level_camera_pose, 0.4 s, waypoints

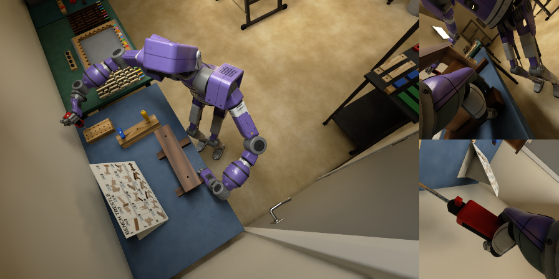R -864 1044 527, -68 1 -73, 73 -3 -68, 2, tips 16 37 122, 21 59 124, 4 48 123, -12 54 121. L -102 1289 266, -28 96 6, 48 20 -85, 38, tips 14 -21 124, 20 -73 126, 3 -74 126, -14 -75 121. Base. Camera 2111, -6 93 36, 100 6 0
R284761382432501427573497432002t500500500i500500500m500500500r500500500 L475822316472596506548520415038t500500500i500500500m500500500r500500500 B500500500

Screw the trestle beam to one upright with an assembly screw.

R282766381430501428572498430000t501507498i499493498m500499499r500501500 L475822317472596507549521415023t506450476i500533488m502520492r501507499 B499500500
